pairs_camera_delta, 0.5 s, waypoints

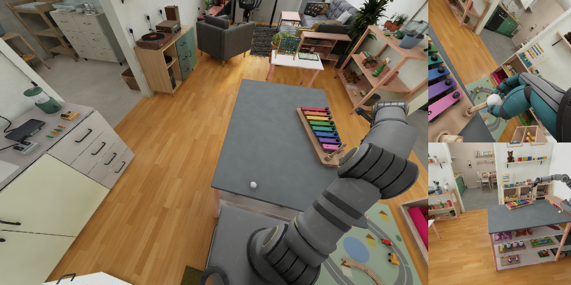R 647 2 602, 1 60 80, 100 -4 2, 20, tips 13 22 104, 21 55 105, 5 55 105. Base. Head 15 52. Camera 664, 0 -60 -80

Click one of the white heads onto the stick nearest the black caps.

position x=+0 y=+6 z=+9 rotation rx=-0.3 ry=-13.5 rz=-17.4 grip=-16 thumb thumb_x=+4 thumb_y=+27 thumb_z=-11 index index_x=-2 index_y=-15 index_z=-5 middle middle_x=-1 middle_y=-12 middle_z=-6 | base forward=+0 left=+0 turn_left=+0.0 | head pan=-0.1 tilt=+0.0
